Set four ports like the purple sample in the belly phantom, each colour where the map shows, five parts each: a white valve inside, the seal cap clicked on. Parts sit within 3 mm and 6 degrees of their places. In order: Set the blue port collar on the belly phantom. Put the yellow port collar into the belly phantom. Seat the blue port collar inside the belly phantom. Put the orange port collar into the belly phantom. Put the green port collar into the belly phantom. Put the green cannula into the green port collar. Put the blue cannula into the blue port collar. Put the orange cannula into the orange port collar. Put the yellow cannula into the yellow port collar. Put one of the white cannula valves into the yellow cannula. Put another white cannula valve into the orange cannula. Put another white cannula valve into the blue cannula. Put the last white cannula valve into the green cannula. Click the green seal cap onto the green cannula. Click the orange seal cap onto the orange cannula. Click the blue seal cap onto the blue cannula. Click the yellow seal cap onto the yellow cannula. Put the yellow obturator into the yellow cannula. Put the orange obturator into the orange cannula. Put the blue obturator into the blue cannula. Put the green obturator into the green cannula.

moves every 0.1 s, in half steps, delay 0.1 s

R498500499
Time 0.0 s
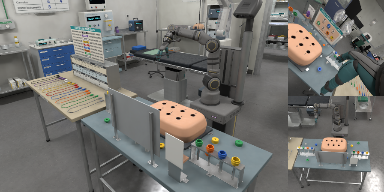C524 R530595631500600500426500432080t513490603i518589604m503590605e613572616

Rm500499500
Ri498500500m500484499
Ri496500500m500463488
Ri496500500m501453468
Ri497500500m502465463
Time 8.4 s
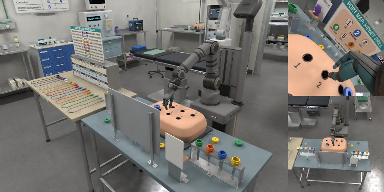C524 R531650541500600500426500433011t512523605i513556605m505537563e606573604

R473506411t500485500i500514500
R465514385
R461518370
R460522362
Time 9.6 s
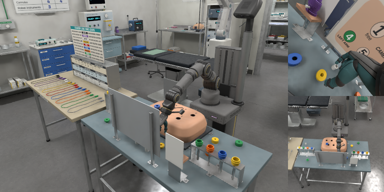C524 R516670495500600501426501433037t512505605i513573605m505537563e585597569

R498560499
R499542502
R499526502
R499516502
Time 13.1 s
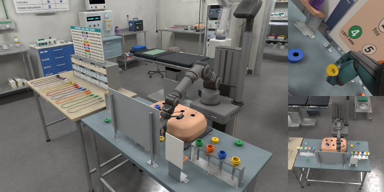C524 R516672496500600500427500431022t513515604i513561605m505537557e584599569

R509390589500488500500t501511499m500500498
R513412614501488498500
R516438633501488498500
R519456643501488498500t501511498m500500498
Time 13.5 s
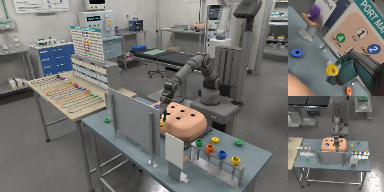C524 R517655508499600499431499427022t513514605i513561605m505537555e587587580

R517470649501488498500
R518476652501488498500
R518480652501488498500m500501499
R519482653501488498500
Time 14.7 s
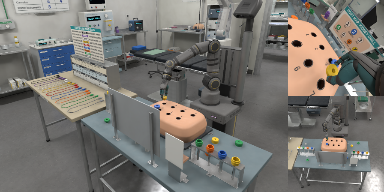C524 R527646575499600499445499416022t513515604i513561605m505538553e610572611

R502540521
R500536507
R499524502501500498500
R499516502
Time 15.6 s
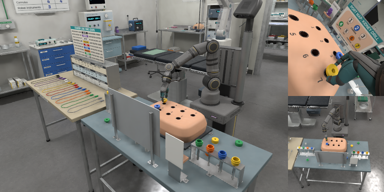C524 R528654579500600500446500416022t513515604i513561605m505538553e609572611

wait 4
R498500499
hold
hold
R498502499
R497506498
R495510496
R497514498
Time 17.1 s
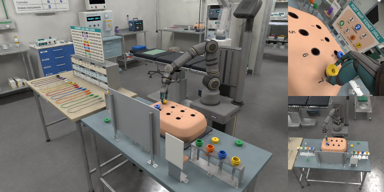C524 R527656579500600500446500416022t513515604i513561605m505538553e607572611

R500514500
R500514500
R500512500
hold
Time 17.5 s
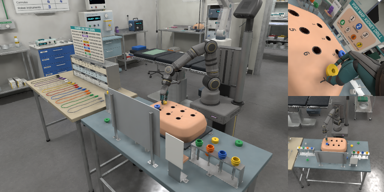C524 R527659579500600500446500416022t513514604i513561605m505538553e606572610

R498500499
hold
hold
hold
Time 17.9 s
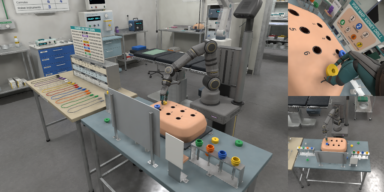C524 R527659579500600500446500416022t513514604i513561605m505538553e605572610

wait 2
Rt502509499i501491498
R497498500t500504500i500497500
Rt500499500i500501500
R500496500
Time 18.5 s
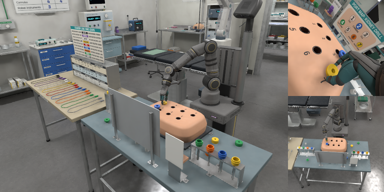C524 R527659579500600500446500416023t513514605i513561605m505538553e605572610

R500490500t499498500i500502500
R498480499t500498500i500502500
R493464490500504500500t500495500i500506500m500500501
R484450478500510500500t500492500i500510500m500499504
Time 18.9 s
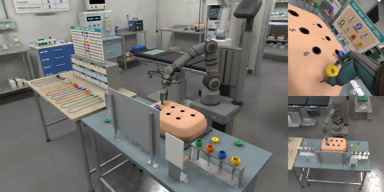C524 R527658579500600500446500416026t513512605i513563606m505538553e606572610

R468446449500522500500t500494500m500498506
R450448423500532500500t500497500m500499506
R440460409500536500500m500500505
R440472409499534502500
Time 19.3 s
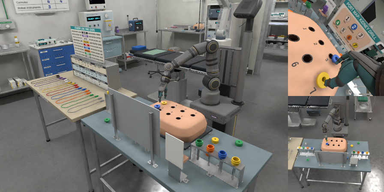C524 R523650573500600500439500421037t513505605i513573606m505536559e607572610

R455496432499526502500m500500502
R474516458
R487526481m500500501
R495526494499504502500
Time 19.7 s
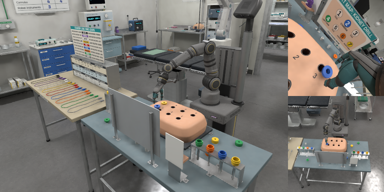C524 R515648562500600500427500431037t513505605i513573606m505536562e601573607

R497520498
R498514499
R500508500
hold
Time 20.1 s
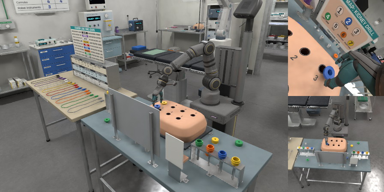C524 R515652561500600500426500432037t513505605i513573606m505536562e600574606

R500502500
hold
hold
R499510502t500504500i500496500
R498520503
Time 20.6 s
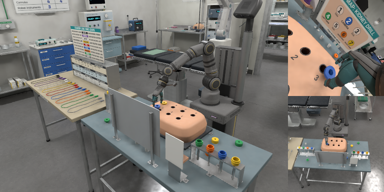C524 R515652561500600500426499433037t513505605i513573606m505536562e600574606

R498524503t500504500i500496500
R499522502t500504500i500496500
R500516500i500496500
Rt500504500i500495500
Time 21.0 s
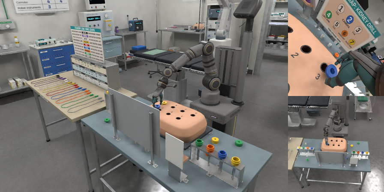C524 R515655561500600500426499432030t513509605i513568606m505536562e598574606

Rt500504500i500495500
Rt500504500i500494500
Rt500504500i500494500
Rt500501500i500498500
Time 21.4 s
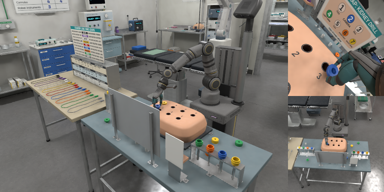C524 R515656561500600500426499433024t513513605i513563606m505536562e598574605

R500494500t500505499i500495499m500500499
R501488498t500510499i501491498m500500497
R507480490t500511498i501489497
R519474477m500500497
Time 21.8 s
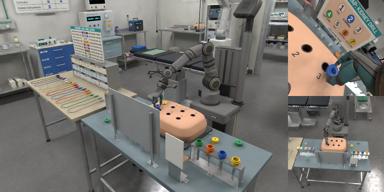C524 R515656561500600500426499432022t513514605i513561605m505536561e598574606

R542472449t501513498i501489498m500500497
R563472425
R575476411m500500497
R575482411
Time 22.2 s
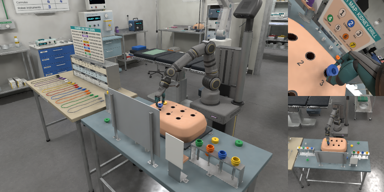C524 R520652555500600500426500432021t513515604i512561605m505536557e602573606

R561496431
R541508451t501511498i502488497m500500498
R523516472
R509520487
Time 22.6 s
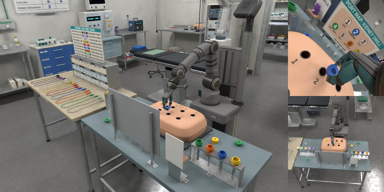C524 R530650543499600500426499433021t513515604i512561605m505536555e606573605

R504518495m500501499
R500514500
hold
hold
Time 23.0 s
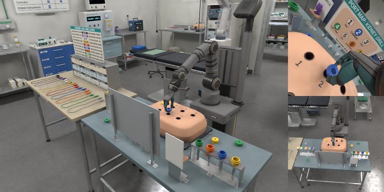C524 R531653542499600500426500432022t513514604i513560605m505537553e605573604

hold
hold
R498500499
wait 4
R497504500
R498510499
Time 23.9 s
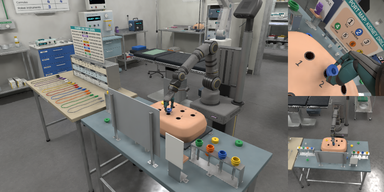C524 R531654542499600500426499432022t513514604i513560605m505537553e605573604

R498514499
R498516499
R498516499
R499516502
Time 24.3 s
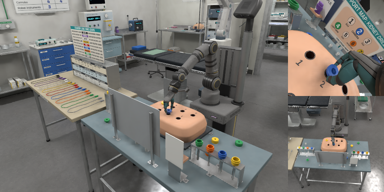C524 R531655541499600500426499433022t513514604i513560605m505537553e604573604

R499514502
R499514502
R500514500
R500514500
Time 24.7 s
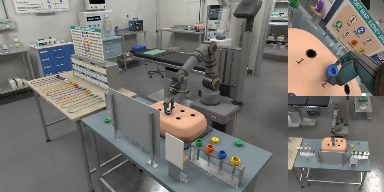C524 R531658542500600500426499433022t513514604i513560605m505537553e603573603

hold
hold
R498500499
hold
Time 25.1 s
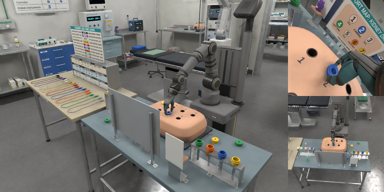C524 R531659541500600500426500433022t513514604i513560605m505537553e603573603

hold
hold
R499500502
hold
Rt501508499i501493499
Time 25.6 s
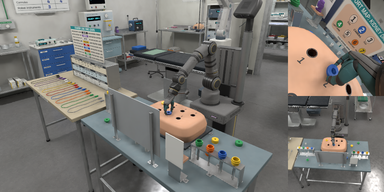C524 R531659541500600500426500432022t513514604i513560605m505537553e603573603

R499498502t500502500i500498500
Rt500499500i500501500
Rt500498500i500501500
R498496499t500498500i500502500
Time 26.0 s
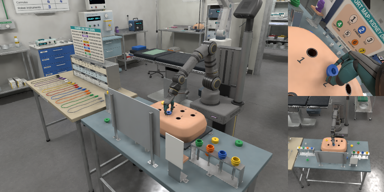C524 R531659542500600500426500432024t513513605i513562605m505537553e603573603

R498490499t500497500i500502500
R498482499t500494500i500507500m500500502
R500468500t500493500i500510500m500500505
R500458500t500495500m500499506
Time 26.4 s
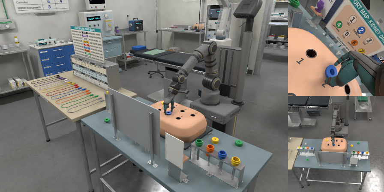C524 R531657541500600500426500433031t513509605i513567605m505537554e603573603

R500450500m500499506
R499454502501500498500
R497466500m500500503
hold
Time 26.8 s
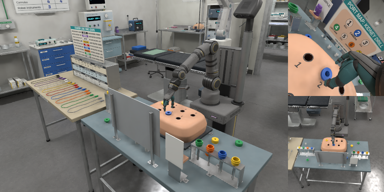C524 R531650542500600500426500433037t513505605i513573605m505536561e606573605

R498492499
hold
hold
hold
B501499500
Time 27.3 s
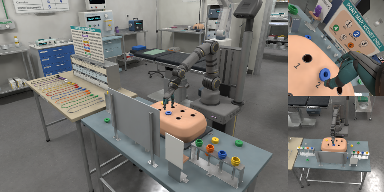C524 R531649541500600500426500432037t513505605i513573605m505536562e606573605

B504492500
B508480500
B514467500
B519456500
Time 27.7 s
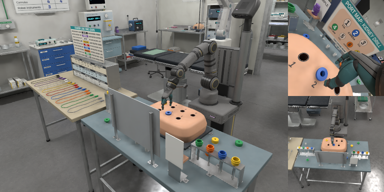C524 R526649543500600500426500432037t513505605i513573605m505536562e603573606

B523448500
B526442501
B527439501
B527438500
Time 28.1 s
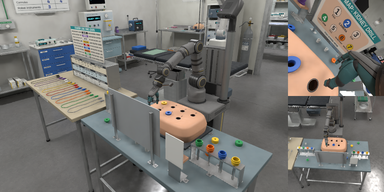C524 R505649553500600500426500432037t513505605i513573605m505536562e583573615

B525442500
B523448500
B519457500
B514468500
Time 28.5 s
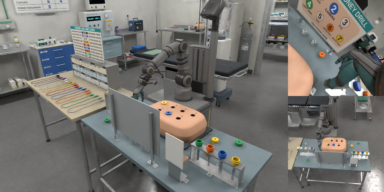C524 R482649563500600500426500432037t513505605i513573605m505536562e559573626

B508481500
hold
hold
hold
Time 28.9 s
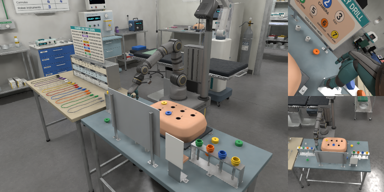C524 R475649566500600500426500432037t513505605i513573605m505536562e550573630

hold
hold
R498498496
R498498486500502500500
R494516461500506500500
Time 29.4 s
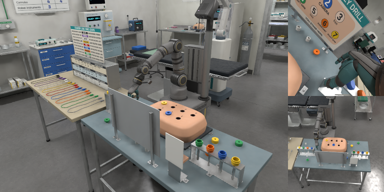C524 R475649566500600500426500432037t513505605i513573605m505536562e550573630

R490538436500512500500
R485562409500518500500
R483578391500522500500
R482586380500524500500
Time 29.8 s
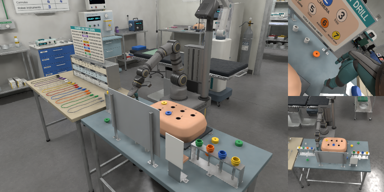C524 R474653558500600501423501436037t513505605i513573605m505536562e546574625

R481590377499526502500
R482590383499526502500
R484588394498524503500
R489578420
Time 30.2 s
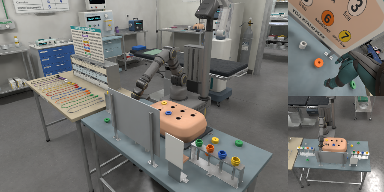C524 R471666540501600501415502447037t513505605i513573605m505536562e538582608

R492566450499510502500
R496552475499506502500
R497538490
R497524498
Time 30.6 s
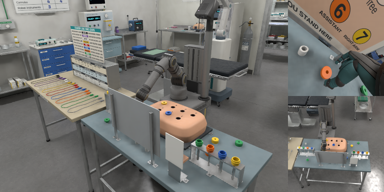C524 R469677530501600501412501453037t513505605i513573605m505536562e536591596

R500516500
R500508500
hold
R499502502
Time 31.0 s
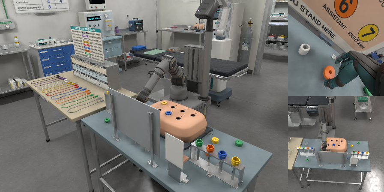C524 R469681530500600500411500454037t513505605i513573605m505536562e536593594

hold
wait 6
R498498503
hold
hold
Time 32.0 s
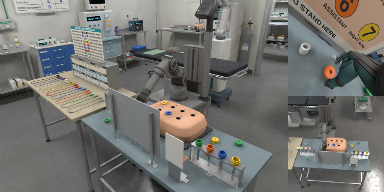C524 R469681530500600500411500454037t513505605i513573605m505536562e536593594

hold
R500500500
hold
R500506500t500505500i500495500
R500514500
R498520499i500495500
R500522500t500504500i500495500
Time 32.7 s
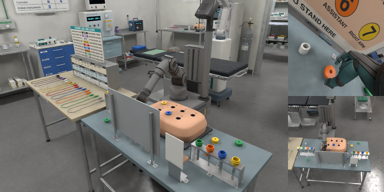C524 R469682530500600500411500454032t513508605i513570605m505536562e536593594

R499518502t500504500i500495500
R499510502t500504500i500495500
Rt500504500i500495500
Rt500504500i500495500
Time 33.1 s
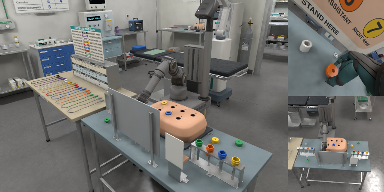C524 R469685530500600500411500454025t513512605i513564605m505536562e536594592

Rt500501500i499500500
Rt500503499i500496499
R500496500t500508499i501492499m500500498
R500492500t500511499i501489498m500500497
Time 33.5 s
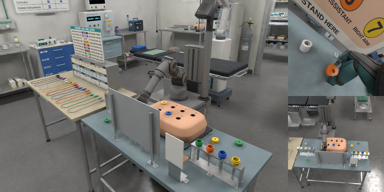C524 R469685530500600500411500454023t513514604i513562605m505536562e536595592

R500476500i501490498
R499458502500502500500t500512498i501488497m500500497
R499428502500508500500t501512498m500500497
R502396504500516500500i501489498
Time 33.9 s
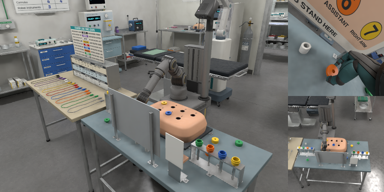C524 R469681530500600500411500454021t513514605i513561605m505537559e536593593

R517376510500524500500m500500497
R542370524500532500500
R573384536500536500500
R598406549500538500500i502488498m500500498
